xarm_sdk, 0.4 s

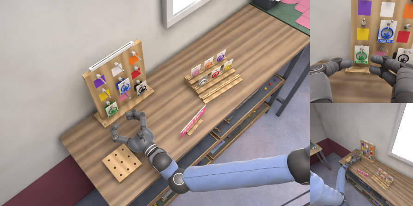R 837 -32 89, 98 -19 0, -19 -98 0, 42, tips 0 -33 158, 15 32 160, -15 31 160. Base. Camera 340 300 1069, 37 -41 -83, -79 -61 -5
arm.set_servo_cartesian([836.8, -32.4, 89.1, 18.2, -89.9, 150.7])
arm.set_gripper_position(236)
arm.move_thumb(0.0, -33.4, 158.5)
arm.move_index(15.2, 31.7, 160.4)
arm.move_middle(-15.2, 31.0, 160.0)
base.move(0.0, 0.0, 0.0)

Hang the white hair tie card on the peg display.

arm.set_servo_cartesian([826.8, -30.6, 91.9, 10.7, -89.6, 158.1])
arm.set_gripper_position(234)
arm.move_thumb(0.0, -33.5, 158.6)
arm.move_index(15.2, 31.2, 160.3)
arm.move_middle(-15.2, 31.1, 159.9)
